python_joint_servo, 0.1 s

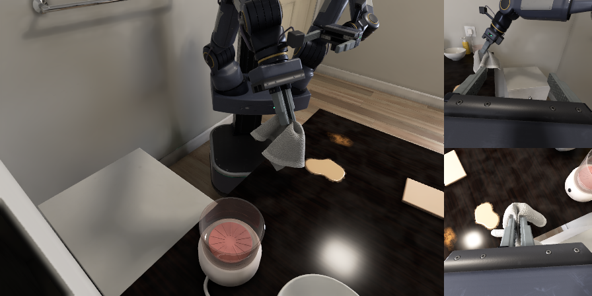R joints -33 45 -40 55 24 56 151, 694 -97 907, 53 25 -81, 42 -91 0, 8. L joints -10 -11 -13 131 83 52 56, 383 89 970, 52 -85 -7, -85 -52 -2, 110. Torso joints 277. Camera 1146 -288 1213, -76 8 -65, 8 100 2
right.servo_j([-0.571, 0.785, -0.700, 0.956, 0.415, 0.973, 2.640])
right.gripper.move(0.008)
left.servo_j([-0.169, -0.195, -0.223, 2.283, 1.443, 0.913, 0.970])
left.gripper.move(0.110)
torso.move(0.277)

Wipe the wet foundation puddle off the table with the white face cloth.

right.servo_j([-0.619, 0.844, -0.673, 0.911, 0.418, 0.967, 2.663])
right.gripper.move(0.004)
left.servo_j([-0.169, -0.195, -0.223, 2.283, 1.443, 0.914, 0.970])
